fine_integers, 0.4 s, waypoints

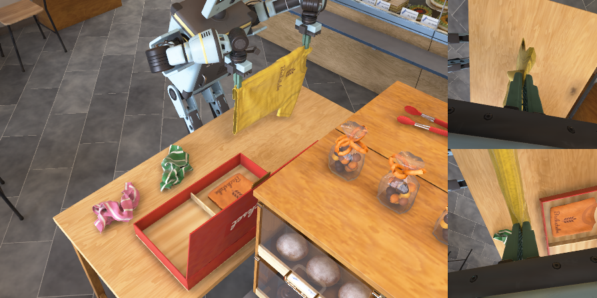R 453 -220 379, -1 0 -100, 100 0 -1, 4. L 451 216 377, 0 -1 -100, 100 0 0, 4. Base. Camera 1512 -1250 1433, -54 48 -69, 68 73 -2
45341,-21952,37850,-22248,-22141,101,358,45125,21618,37675,22191,22150,-43,399,0,0,0

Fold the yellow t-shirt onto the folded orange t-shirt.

46765,-21948,36439,-22251,-22149,89,265,46498,21572,36263,22190,22148,-46,174,1,-2,0
